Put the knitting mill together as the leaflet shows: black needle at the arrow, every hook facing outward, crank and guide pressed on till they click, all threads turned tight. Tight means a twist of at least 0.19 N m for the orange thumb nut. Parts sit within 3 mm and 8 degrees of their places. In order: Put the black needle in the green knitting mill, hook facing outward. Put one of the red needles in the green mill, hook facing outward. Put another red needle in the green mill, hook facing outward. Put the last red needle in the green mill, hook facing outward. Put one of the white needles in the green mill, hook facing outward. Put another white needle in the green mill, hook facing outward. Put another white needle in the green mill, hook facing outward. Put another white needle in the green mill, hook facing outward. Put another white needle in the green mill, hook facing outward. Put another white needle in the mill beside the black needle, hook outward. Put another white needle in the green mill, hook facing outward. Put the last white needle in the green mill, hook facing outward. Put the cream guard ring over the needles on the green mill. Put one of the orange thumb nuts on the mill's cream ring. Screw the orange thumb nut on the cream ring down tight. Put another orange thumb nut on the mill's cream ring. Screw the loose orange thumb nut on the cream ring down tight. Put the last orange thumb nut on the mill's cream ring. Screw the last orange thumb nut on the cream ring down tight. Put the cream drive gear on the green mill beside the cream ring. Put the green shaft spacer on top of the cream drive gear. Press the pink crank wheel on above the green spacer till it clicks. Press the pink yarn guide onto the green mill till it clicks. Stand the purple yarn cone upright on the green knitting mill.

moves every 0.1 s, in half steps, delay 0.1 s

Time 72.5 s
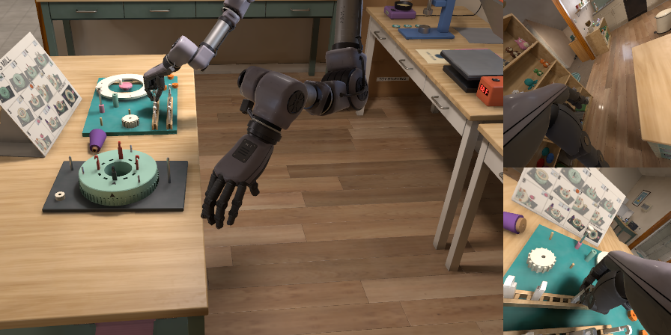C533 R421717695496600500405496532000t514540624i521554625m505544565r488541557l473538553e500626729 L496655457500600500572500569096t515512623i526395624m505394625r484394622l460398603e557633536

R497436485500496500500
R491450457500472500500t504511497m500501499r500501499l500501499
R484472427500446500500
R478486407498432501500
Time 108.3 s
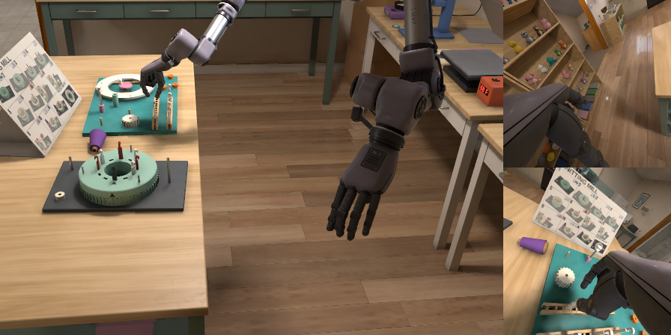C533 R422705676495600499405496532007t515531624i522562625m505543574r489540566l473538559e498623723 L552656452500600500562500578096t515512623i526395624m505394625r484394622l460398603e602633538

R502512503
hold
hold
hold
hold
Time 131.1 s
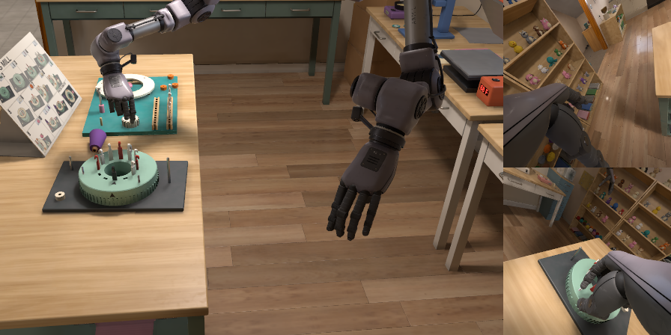C533 R413700623504600496549494413007t514531624i522562626m505544574r489540566l473538559e461631685 L552656452500600500562500578096t515512623i526395624m505394625r484394622l460398603e602633538

R545510616502454499500
R546512617502454499500
R548512616502454499500
R545510616500456500500
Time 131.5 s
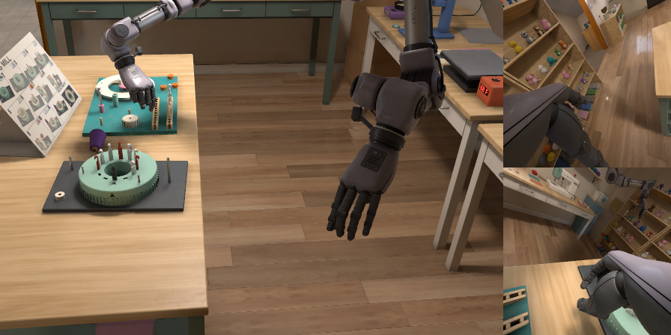C533 R423702647505600498574495433007t514531624i522562626m505544574r489540566l473538559e461623700 L552656451500600500562500578096t515512623i526395624m505394625r484394622l460398603e602633538

R546510617500456500500
R543510605502460499500
R538510592502464499500
R526512565500474500500
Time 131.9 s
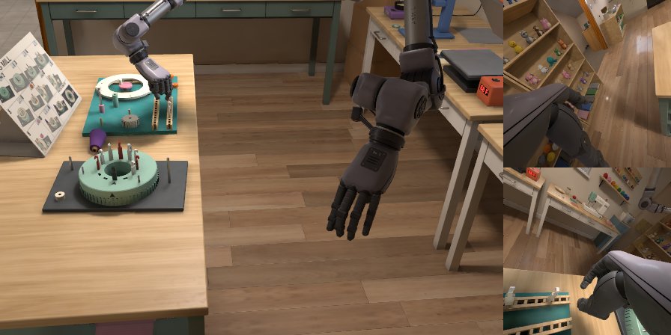C533 R432704670505600500591495458007t514531624i522562626m505544574r489540566l473538559e462614712 L552656452500600500562500578096t515512623i526395624m505394625r484394622l460398603e602633538

R513520535500486500500
R505520514
R503512500502498499500
hold
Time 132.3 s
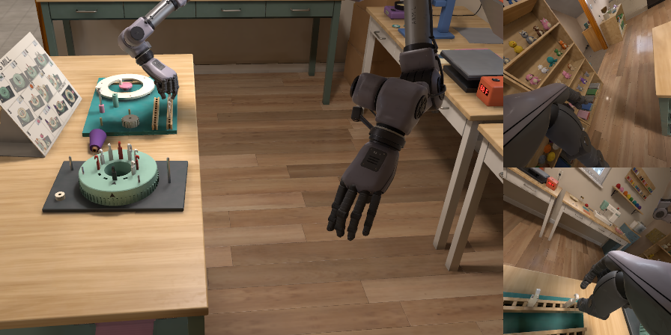C533 R435707677505600500594495467007t514531624i522562626m505544574r489540566l473538559e464614714 L552655451500600500562500578096t515512623i526395624m505394625r484394622l460398603e602633538

R500500500
hold
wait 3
R502516499
R502532499501500502500
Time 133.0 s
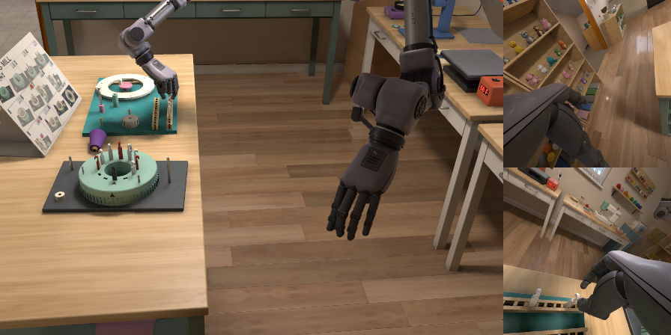C533 R435707677505600501594495467007t514531624i522562626m505544574r489540566l473538559e465614714 L552656451500600500562500578096t515512623i526395624m505394625r484394622l460398603e602633538

R503544498
R500544500
R500536500
R500526500
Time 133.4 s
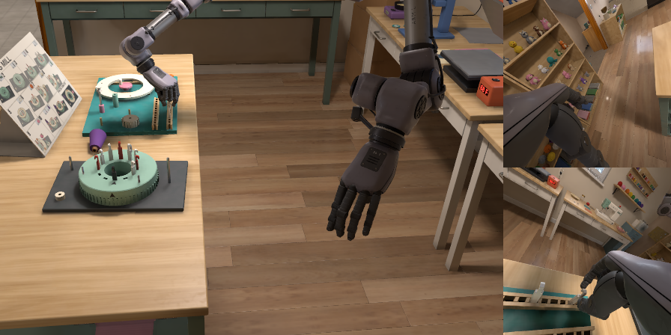C533 R435715677505600501594496467007t514531624i522562626m505544574r489540566l473538559e468622708 L552656451500600500562500578096t515512623i526395624m505394625r484394622l460398603e602633538

R500514500
hold
hold
hold
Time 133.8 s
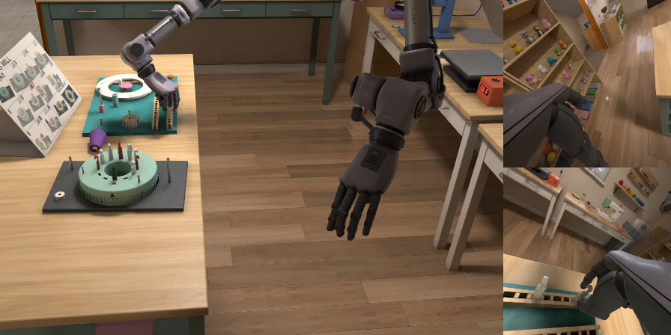C533 R436719677505600501594496467007t514531624i522562626m505544574r489540566l473538559e469625705 L552656451500600500562500578096t515512623i526395624m505394625r484394622l460398603e602633538

hold
Rt501504500i500496500
Rt501505500i500494500
Rt500505500i499494500
Rt500505500i499494500
Rt500505500i500494500
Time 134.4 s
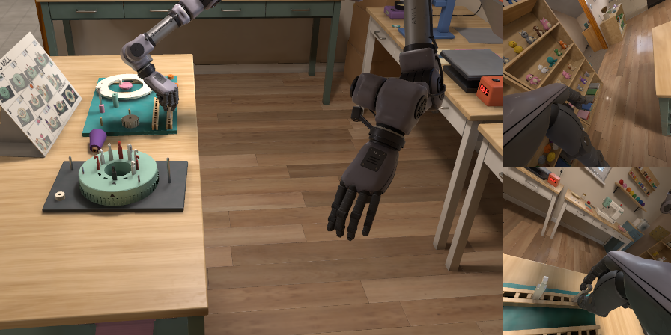C533 R435719677505600501594496467000t515535624i521557626m505544574r489540566l473538559e469625705 L552656451500600500562500578096t515512623i526395624m505394625r484394622l460398603e602633538

Rt500505500i499494499
Rt501503499i500495498
Rt501509496i499492496m500500498r500500498l500500499
Rt502513495i499488495m500500497r500500497l500500497
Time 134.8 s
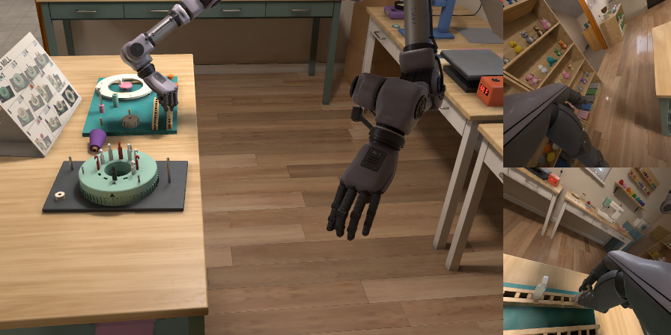C533 R435719677505600501594496467000t514537625i521553626m505544574r489540566l473538559e469625705 L552655451500600500562500578096t515512623i526395624m505394625r484394622l460398603e602633538

Rm500500497
Ri499488495m500500497r500500497l500500498
Rm500500497r500500497l500500498
Rm500500497l500500498
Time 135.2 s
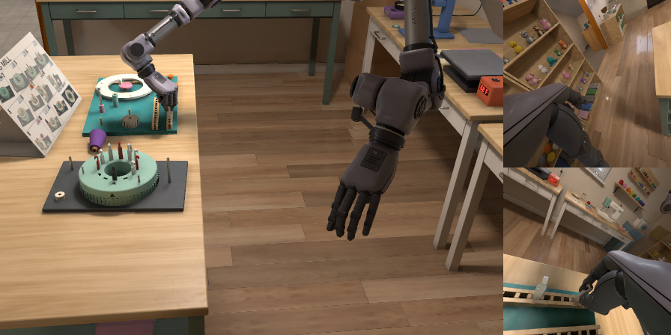C533 R435719677505600501594496467000t514538624i521553626m505544571r489540563l473538556e469625705 L552655451500600500562500578096t515512623i526395624m505394625r484394622l460398603e602633538

Rm500500497r500500497l500500498
hold
R498490501t504511496m500500497r500501497l500501498
R498474501
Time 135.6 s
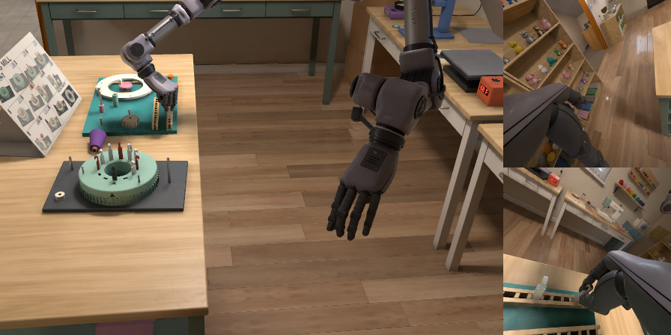C533 R435719677505600501594496467000t513538624i521553626m505544567r489540559l473538554e469625705 L552656451500600500562500578096t515512623i526395624m505394625r484394622l460398603e602633538

R495458494500502500500m500500497r500501498l500501498
R489446478
R472442451499506498500
R452444421498510497500m500501499r500501499l500501499
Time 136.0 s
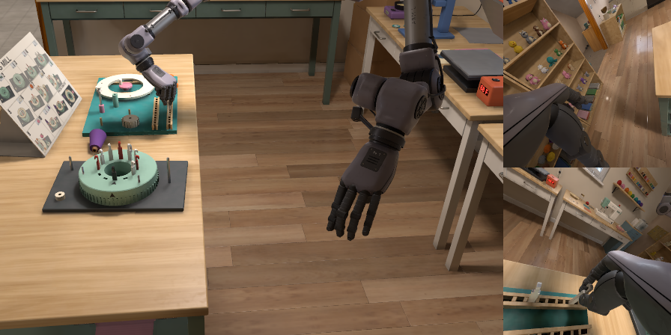C533 R434711675504600501594496467000t514538624i521553626m505544564r488542556l472539552e466619710 L552656452500600500562500578096t515512623i526395624m505394625r484394622l460398603e602633538

R442448401498514497500
R442450394498516497500
R443448393499516498500
R448446392502518499500
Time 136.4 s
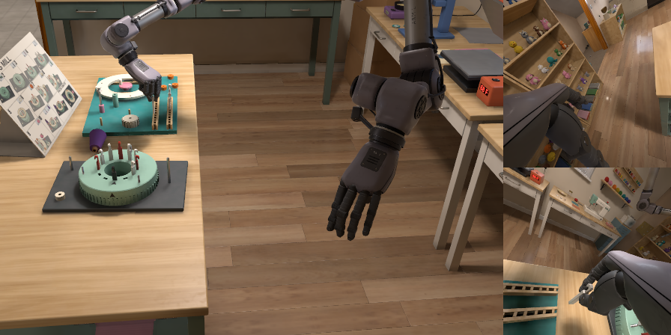C533 R424700656506600499591494458000t514538624i521553626m505545563r488543556l472540551e460621701 L552656451500600500562500578096t515512623i526395624m505394625r484394622l460398603e602633538

R451446390502522499500
R457450390502524499500
R462456384500528500500
R470462381503530500500
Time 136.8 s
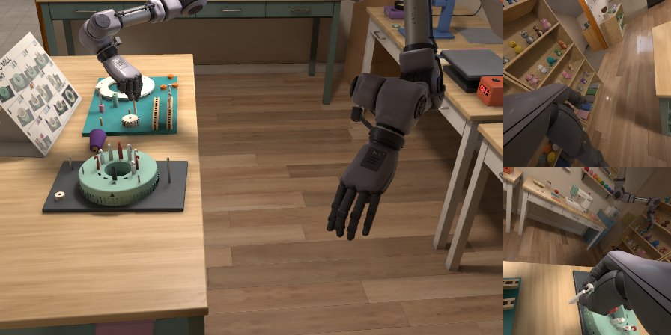C533 R413689633508600499583493445000t514538624i521553626m505545563r488543555l472540551e454626684 L552656452500600500562500578096t515512623i526395624m505394625r484394622l460398603e602633538

R476474376503536500500
R484486370503542500500
R495506372501546502500
R506524376501548502500
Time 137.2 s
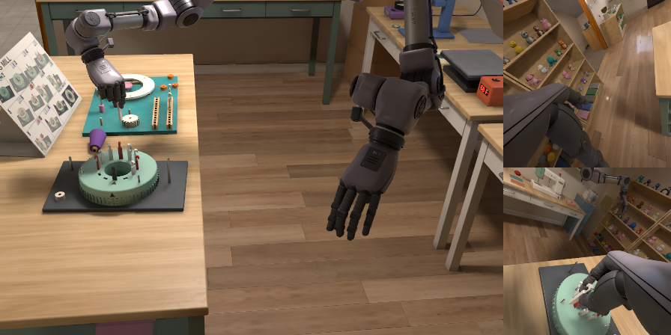C533 R408683607508600500566494425000t514538624i521553626m505545563r488543555l472540551e453629665 L552655451500600500562500578096t515512623i526395624m505394625r484394622l460398603e602633538

R516544379500552503500
R526562387498554504500
R532570409496550505500
R539572424495544506500
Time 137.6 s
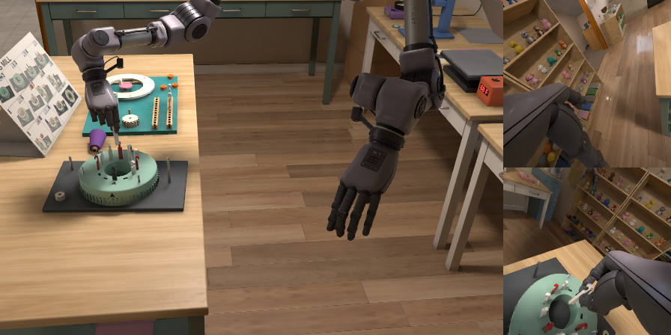C533 R410690582507600498536495407000t514538624i521553626m505545563r488543555l472540551e461634650 L552655451500600500562500578096t515512623i526395624m505394625r484394622l460398603e602633538

R530562453496532505500
R518550477498518504500
R505532494
R503516500
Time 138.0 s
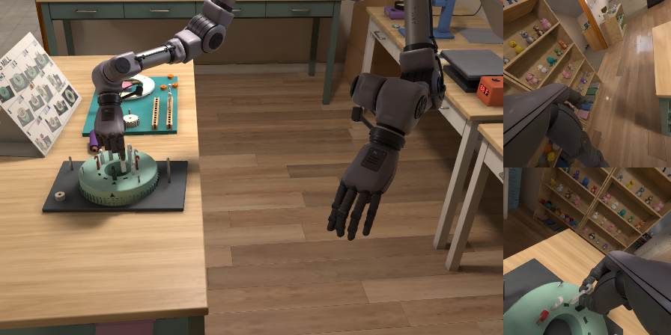C533 R416703570504600494513494401000t514538624i521553626m505545563r488543555l472540551e471640644 L552655451500600500562500578096t515512623i526395624m505394625r484394622l460398603e602633538

hold
hold
hold
hold
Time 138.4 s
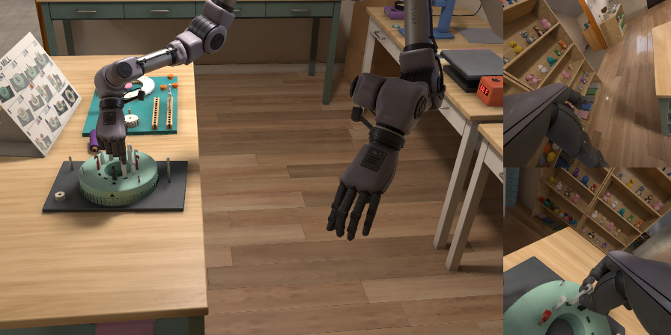C533 R416705570503600494513494401000t514538624i521553626m505545563r488543555l472540551e472640644 L552656451500600500562500578096t515512623i526395624m505394625r484394622l460398603e602633538

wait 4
R500502500498502501500
R501506502
R504510502498502501500
R502510499498502501500t505512496
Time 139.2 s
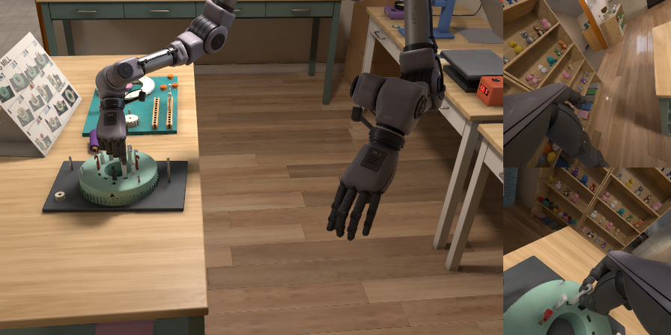C533 R417706571502600493512493401000t514538624i521553626m505545563r488543555l472540551e472640644 L552656452500600500562500578096t515512623i526395624m505394625r484394622l460398603e602633538

R500510500
R500510500
R500512500
R500512500
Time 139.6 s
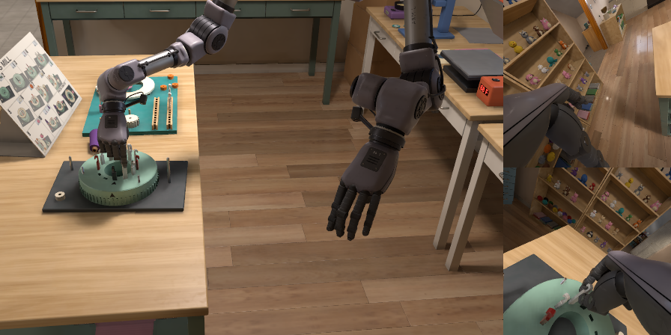C533 R417708571502600493511493401000t515538624i521553626m505545563r488543555l472540551e473641644 L552656451500600500562500578096t515512623i526395624m505394625r484394622l460398603e602633538

R500510500
R500510500
R500512500
R500510500
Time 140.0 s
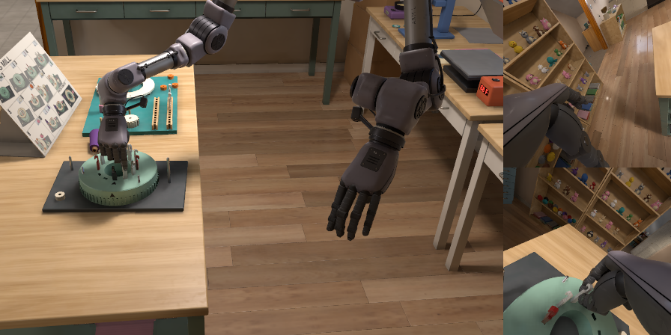C533 R417710571502600493511493401000t515538624i521553626m505545563r488543555l472540551e472640643 L552656451500600500562500578096t515512623i526395624m505394625r484394622l460398603e602633538

R500510500
R500512500
R500512500
R500512500t503512496
